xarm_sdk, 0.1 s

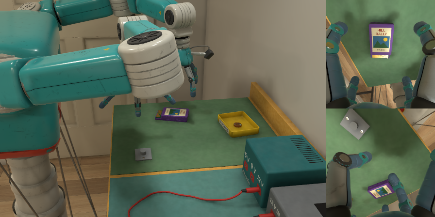R 339 -138 908, 0 0 -100, 14 99 0, 40, tips 0 -27 123, 96 0 108, 0 27 123, -96 0 108. L 483 -37 912, -1 1 -100, 39 -92 -1, 120, tips 0 67 123, 67 0 123, 0 -66 123, -67 0 123. Base. Camera 224 -931 1329, 20 86 -47, 97 -23 -1
right.set_servo_cartesian([338.7, -138.4, 908.0, 179.9, 0.1, 171.9])
right.set_gripper_position(272)
right.move_thumb(0.0, -26.8, 123.2)
right.move_index(96.5, 0.0, 108.3)
right.move_middle(0.0, 26.9, 123.2)
right.move_ring(-96.1, 0.0, 108.1)
left.set_servo_cartesian([483.0, -36.8, 912.5, -179.6, 0.2, 23.2])
left.set_gripper_position(810)
left.move_thumb(0.0, 67.1, 123.4)
left.move_index(66.8, 0.0, 123.3)
left.move_middle(0.0, -66.4, 123.2)
left.move_ring(-66.7, 0.0, 123.3)
base.move(0.0, 0.0, 0.0)

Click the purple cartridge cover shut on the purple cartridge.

finish()
